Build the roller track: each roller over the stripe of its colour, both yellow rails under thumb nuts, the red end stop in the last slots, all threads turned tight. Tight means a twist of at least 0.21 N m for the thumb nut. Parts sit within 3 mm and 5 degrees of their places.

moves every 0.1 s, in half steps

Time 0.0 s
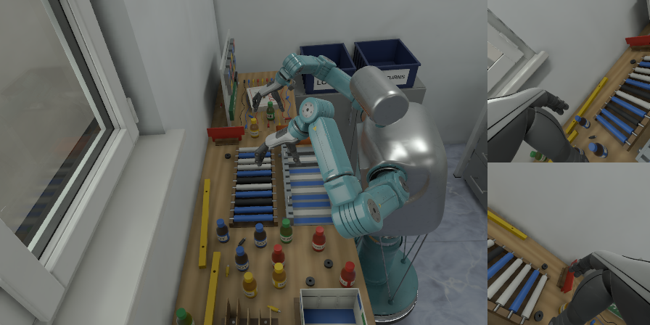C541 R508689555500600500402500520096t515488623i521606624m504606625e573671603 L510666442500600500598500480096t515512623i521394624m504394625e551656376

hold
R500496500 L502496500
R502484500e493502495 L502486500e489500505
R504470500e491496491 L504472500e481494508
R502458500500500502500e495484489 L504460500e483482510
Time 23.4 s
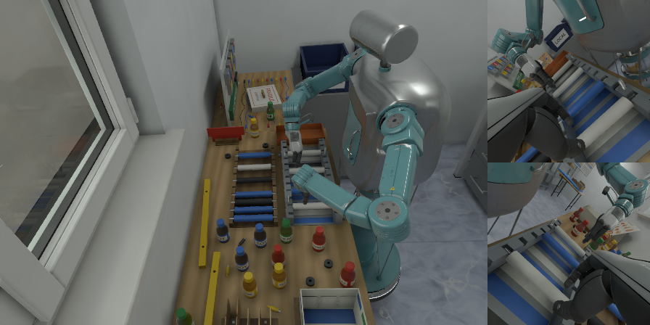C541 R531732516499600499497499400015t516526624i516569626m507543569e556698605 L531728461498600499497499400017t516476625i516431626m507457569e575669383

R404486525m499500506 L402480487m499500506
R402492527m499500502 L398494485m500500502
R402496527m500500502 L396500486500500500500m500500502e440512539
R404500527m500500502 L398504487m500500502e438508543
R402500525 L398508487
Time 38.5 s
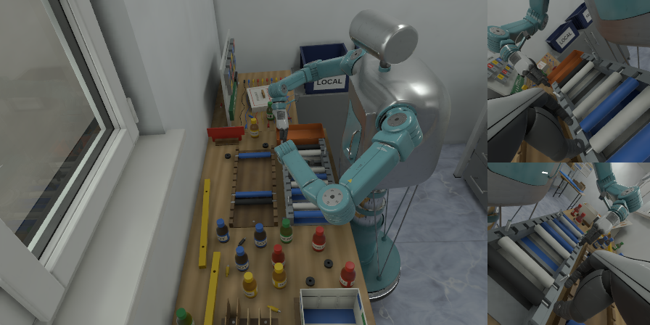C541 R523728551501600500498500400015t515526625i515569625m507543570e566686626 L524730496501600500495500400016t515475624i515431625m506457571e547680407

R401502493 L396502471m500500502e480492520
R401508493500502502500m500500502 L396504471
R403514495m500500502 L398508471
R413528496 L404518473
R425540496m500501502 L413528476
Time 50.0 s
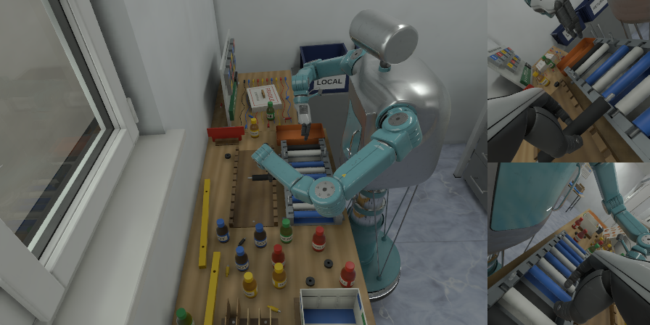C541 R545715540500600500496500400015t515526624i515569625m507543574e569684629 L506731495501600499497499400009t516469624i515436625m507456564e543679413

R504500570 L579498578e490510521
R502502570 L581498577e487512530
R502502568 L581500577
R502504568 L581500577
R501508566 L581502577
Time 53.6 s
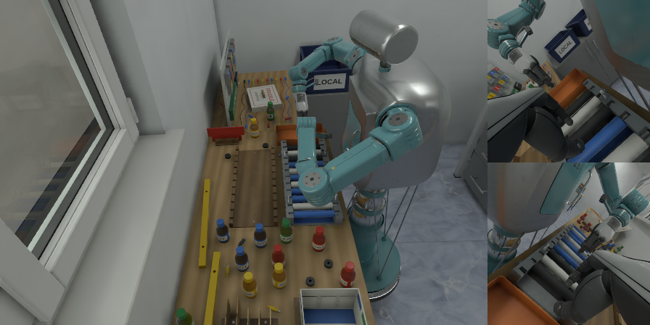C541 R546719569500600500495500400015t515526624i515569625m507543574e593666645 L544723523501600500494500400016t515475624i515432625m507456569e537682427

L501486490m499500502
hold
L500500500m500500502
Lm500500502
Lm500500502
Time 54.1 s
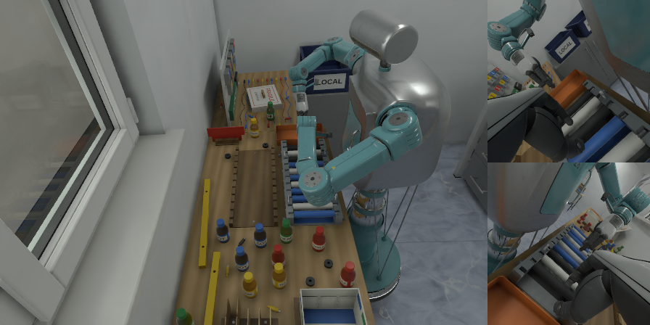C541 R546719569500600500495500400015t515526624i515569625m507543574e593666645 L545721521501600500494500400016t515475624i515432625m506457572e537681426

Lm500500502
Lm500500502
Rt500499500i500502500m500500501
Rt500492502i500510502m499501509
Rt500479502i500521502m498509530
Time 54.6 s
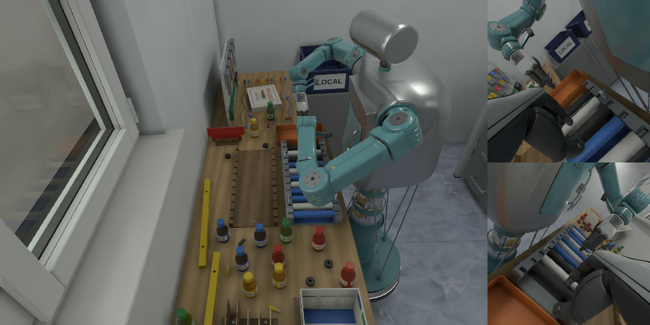C541 R546719569500600500496500400024t514521625i515576627m506543580e593666645 L545721521501600500494500400016t515475624i515432625m506457574e537681426

Rt501472500i502529499m497536546
Rt501472498i505525497m497558539
Rt501481497i506516497m500552519
Rt500490498m501528503
Rm501511499
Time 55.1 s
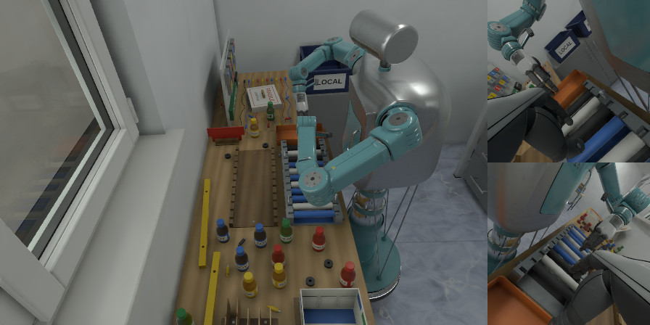C541 R546719569500600500496500400096t515488623i521605624m504603626e593666645 L545721521501600500494500400016t515475624i515432625m506457574e537681426

hold
Li500498501
Lt500507502i500490502m499500508
Lt499520502i500478502m498488533
Lt500528500i503474499m498459547
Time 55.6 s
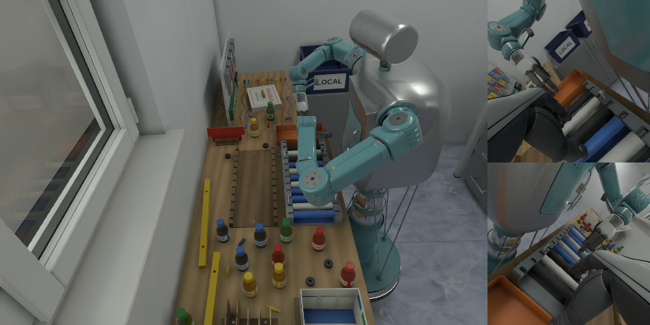C541 R546719569500600500496500400096t515488623i521605624m504606625e593666645 L545721521501600500494500400040t515488626i515414628m505453598e537681426

Lt500528497i503478497m498446538
Lt501519497i505484497m500455517
Li504491498m500473503
Lt500503499m500487500
hold
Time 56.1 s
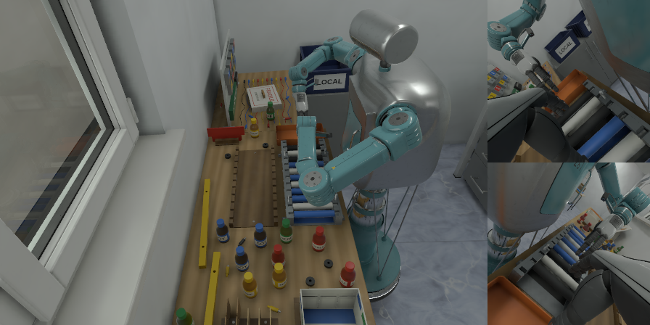C541 R546719569500600500496500400096t515488623i521605624m504606625e593666645 L545721521501600500494500400096t515512623i521395624m504395625e537681426

Rt500504501i500495501m500495500 L497496494t500496501i500509501m500507500
Rt500510501i500489501m500489500 L494486485500498500500t500490501i500515501m500512500
Rt500512501i500489500m500488500 L486480463500490500500t500485501i500514501m500512500
Rt500513500i500493499m500488500 L474482432498478500500t500487500i500512500m500511500
Rt500512500i500492499m500488500 L466486409498468498500t500488500i500512500m500512500
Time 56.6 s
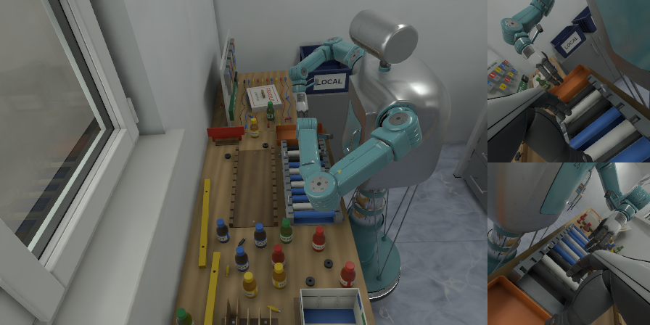C541 R546719569500600500496500400073t516503624i521592625m504591625e593666645 L540717511501600500505499400069t516496624i521414625m504411626e540678418

Rt500512500i500488500m500488500 L460490400498464498500t499487500i500511500m500512500
Rt500513500i500488500m500488500 L460496398498464498500t500487500i500511500m500512500
Rt500511500i500489500m500489500 L460500398498466498500t500489500i500505500m500507500
Rt500504500i500498500m500499500 L460500398498464498500t500497500i500505500m500505500
Rt500498500i500499500m500499500 L460500398498464498500t500498500m500504500
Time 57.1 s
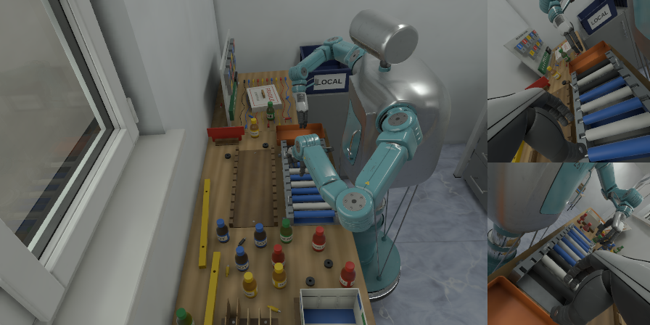C541 R546719569500600500495500400045t516517624i521578625m504578625e593666645 L530716483503600499538498408041t515482624i521426625m504425626e557672394

Rt500502500i500497500m500498500 L460500398498464498500i500502500m500501500
Rt500507499i500494499 L460500398498464498500t500492499i500505499m500503499
Rt500501500i500499500m500499500 L460500398498464498500t499500500i500501500m500501500
Rt500503500i500498500m500499500 L460500396498464498500t500499500i500499500
Rt500499500i500501500 L460500396498466498500
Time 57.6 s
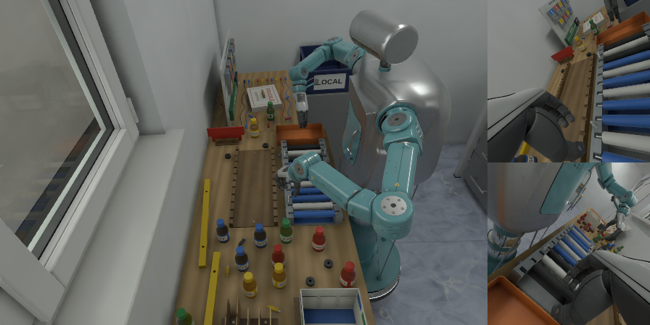C541 R546719569500600500495500400039t515520624i521574625m504575625e593666645 L519716455505600499566496425037t515479624i521428625m504427625e575664382

L460500398498466498500
L460500398496464498500
L460500398496464498500
L460500398498464498500
L460500398498464500500
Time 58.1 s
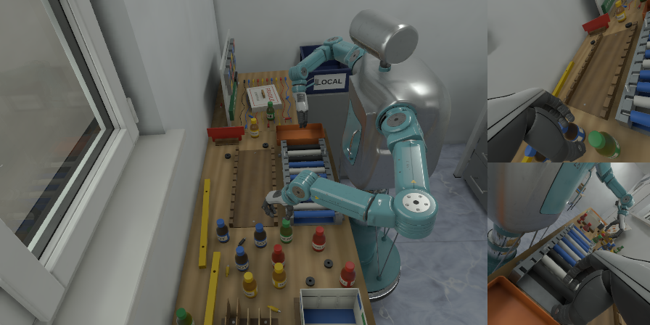C541 R546719569500600500496500400040t515519624i521574625m504574625e593666645 L508716428507600499587493451037t515479624i521427625m504427625e585659378

L462500398498464500500
L463502402498466498500
L468504415498470498500
L477504438498480500500
L486502463498488500500
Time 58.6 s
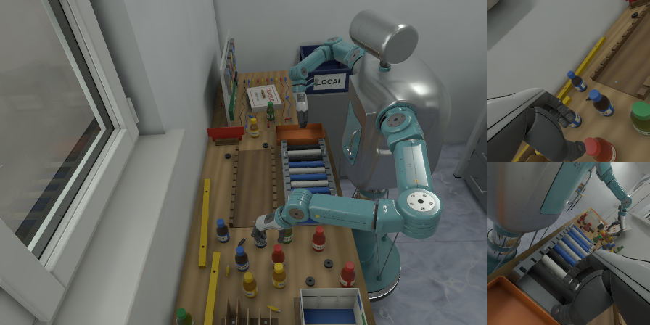C541 R546719569500600500496500400040t515519624i521574625m504574625e593666645 L501717407508600500596492474037t515479624i521427625m504427625e587658377

hold
L498500498
L500500500
hold
B500503497
B499514485
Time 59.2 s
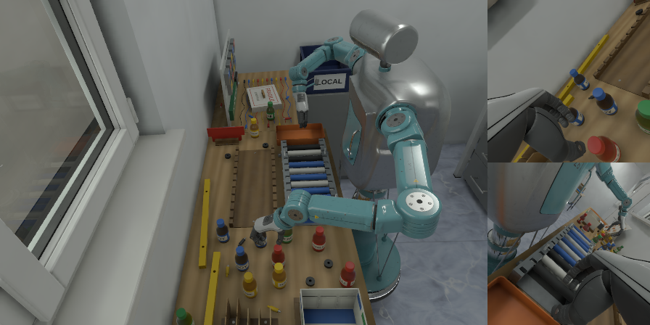C541 R547719569500600500495500400040t515519624i521574625m504574625e594666644 L499717406508600500596492475037t515479624i521427625m504427625e587658377

B498530469
B498543455
B499551447
B499554444
B498550448
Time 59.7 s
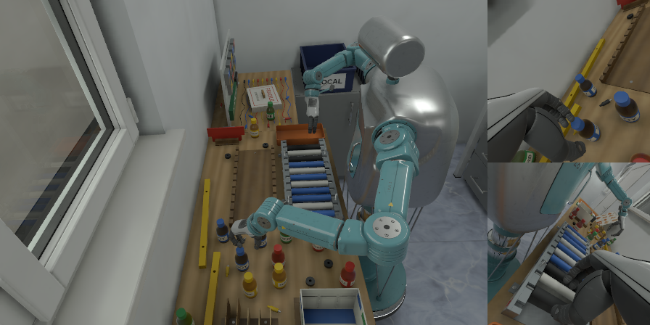C541 R557719557500600500478500402040t515519624i521574625m504574625e616666623 L482717404508600499591492459037t515479624i521427625m504427625e563658361

B498540458
B499525472
B500510488
hold
hold
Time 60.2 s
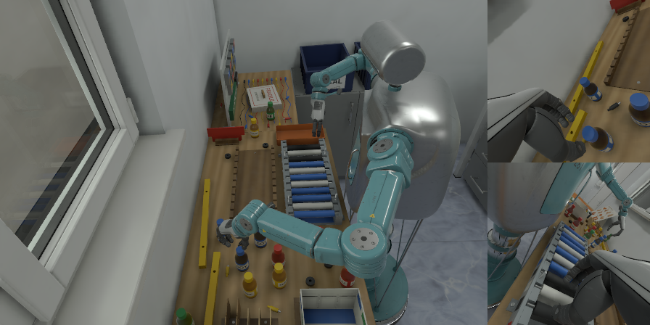C541 R561719550500600500469500405040t515519624i521574625m504574625e626666610 L473717404508600498587492451037t515479624i521427625m504427625e550658354

hold
hold
hold
hold
L493504491500496500500
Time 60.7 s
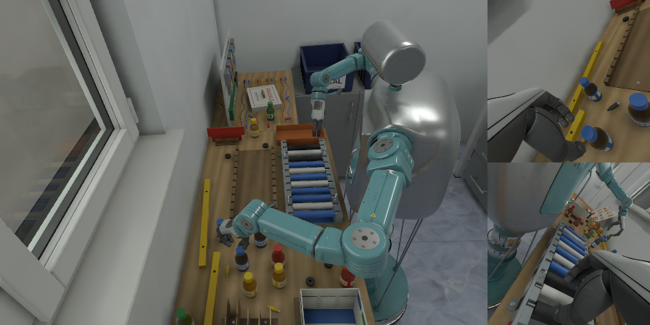C541 R561719550500600500470500405040t515519624i521574625m504574625e626666611 L473717404508600498587492452037t515479624i521427625m504427625e550658354

L483510476500492500500
L471518457498484500500
L457524440498476500500
L450528429498472498500
L447530425498472498500
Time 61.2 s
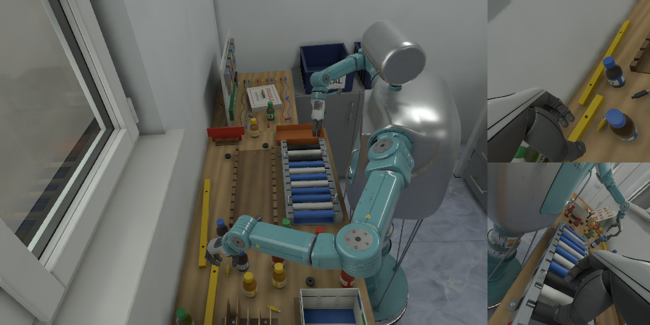C541 R561719550500600500470500405040t515519624i521574625m504574625e626666610 L464722392509600498594491466037t515479624i521427625m504427625e548660356

L447532423498470500500
L447534425498470500500
L450538429498470500500
L455540437498474500500
L469536457498484500500
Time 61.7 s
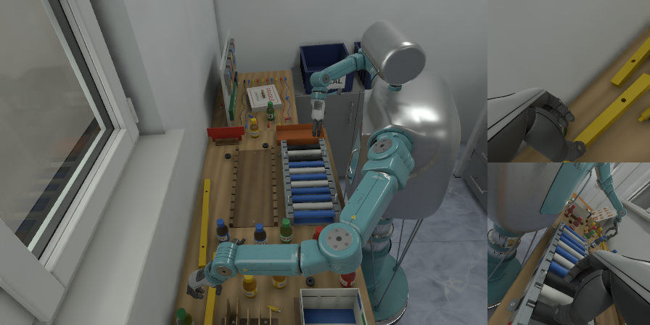C541 R561719550500600500470500405040t515519624i521574625m504574625e626666610 L450732371511599500599489494037t515479624i521427625m504427625e540667362

L483526478498492500500
L493514491
hold
hold
hold
L500512500
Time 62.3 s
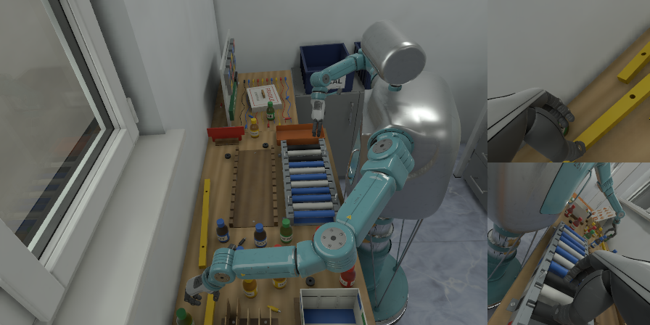C541 R561719550500600500470500405040t515519624i521574625m504574625e626666610 L449735370511599500599489496037t515479624i521427625m504427625e538669364

L498524500
L498540502
L500548502
L500546500498500502500
L500538500
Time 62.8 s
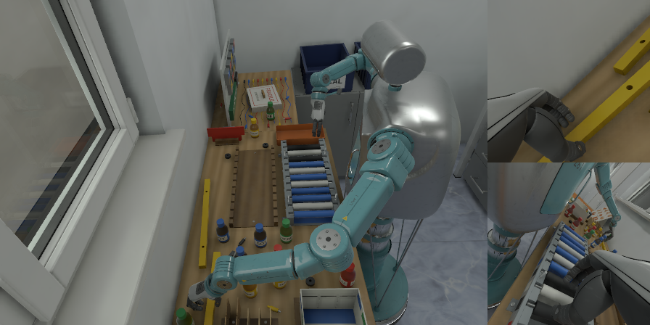C541 R561719550500600500470500405040t515519624i521574625m504574625e626666610 L448745370510599499599490496037t515479624i521427625m504427625e536673367

L500526500
L500516500
hold
L500502500
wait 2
Lt500498500i500502500m500503500
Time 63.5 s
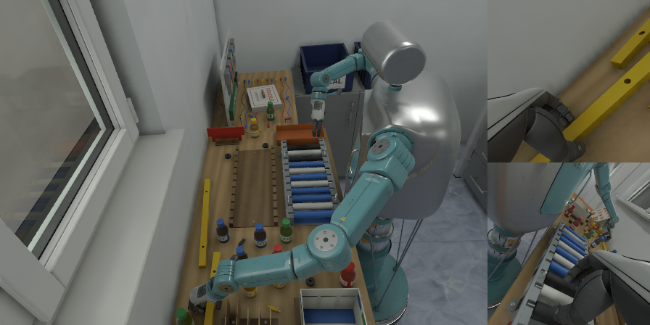C541 R561719550500600500470500405040t515519624i521574625m504574625e626666610 L448749370510600499599490496037t515479624i521427625m504427625e536675368

Lt500496500i500505500m500505500
Lt500496500m500505500
Lt500496500i500505500m500505500
Lt500496500i500505500m500505500
Lt500496500i500505500m500506500
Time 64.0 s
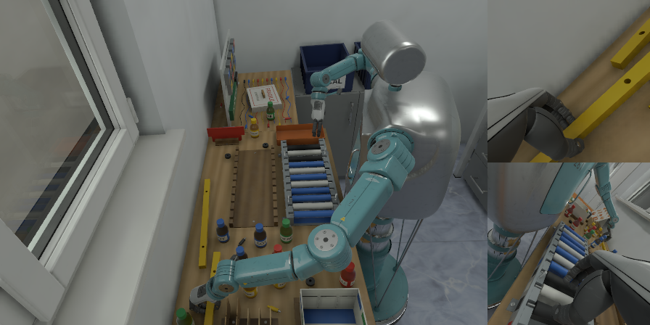C541 R561719550500600500470500405040t515519624i521574625m504574625e626666610 L448749370510600499599490496024t515474624i521434625m504434626e536675368

Lt500496500i500505500m500506500
Lt500499500i500501500m500501500
Lt501488497i500507498m500504498
Lt502475492i499514495m500507496
L500498500t503468487i499519492m501511495
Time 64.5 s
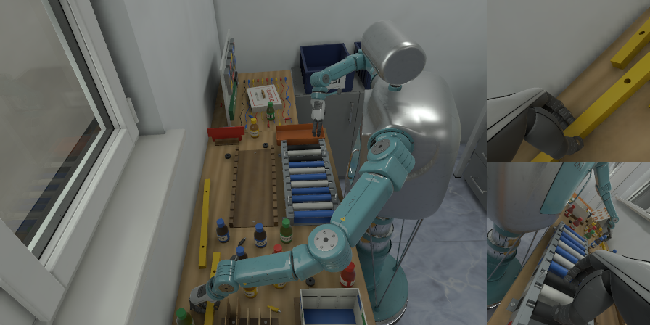C541 R561719550500600500470500405040t515519624i521574625m504574625e626666610 L448749370510600499599490496019t515471624i521437625m504437625e536675368

L500484500
L500464500t503469487i499521492m501512495e505478487
L500432500e510462479
L500406502m500513495
L508396513
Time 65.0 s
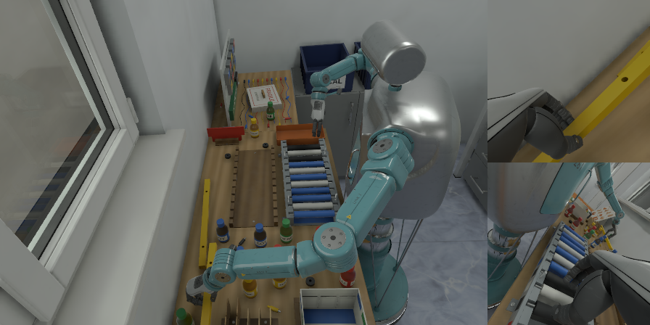C541 R561719550500600500470500405040t515519624i521574625m504574625e626666610 L449733370510600499599490496018t515470624i520437625m504437626e538668364

L515398528
L528418551
L539444574
L546472589
L551490595
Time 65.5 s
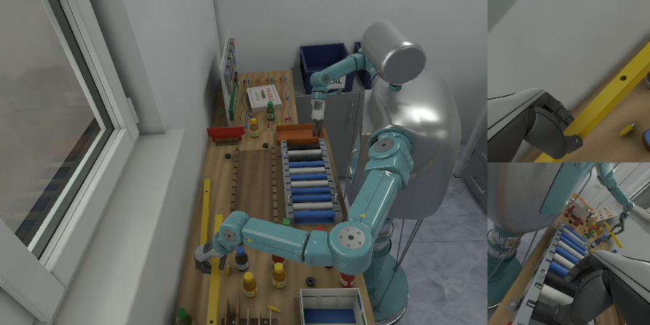C541 R561719550500600500470500405040t515519624i521574625m504574625e626666610 L458718388509600499599491496018t515470624i519437625m504437626e544661358

L551498599
L551500599
L551500599
L551500597
L551500597e476512519
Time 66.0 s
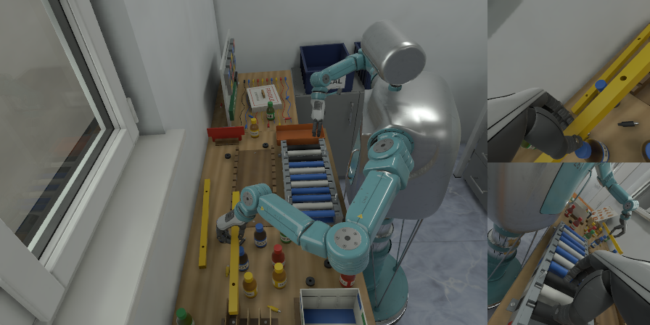C541 R561719550500600500470500405040t515519624i521574625m504574625e626666610 L471718411509600499599491496018t515470624i519437625m504437626e543663359

L551500597500500500500e469514526
L551500599e463516530
L551500599
L551498597
L551500597
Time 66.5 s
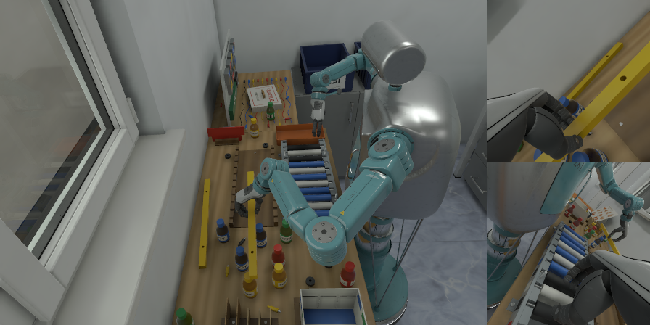C541 R561719550500600500470500405040t515519624i521574625m504574625e626666610 L486718440509600499600491496018t515470624i519437625m504437626e533668368

L551500597
L551500597
L551500597
L551500597e456528594
L551500599t502470488m500513494e459522601
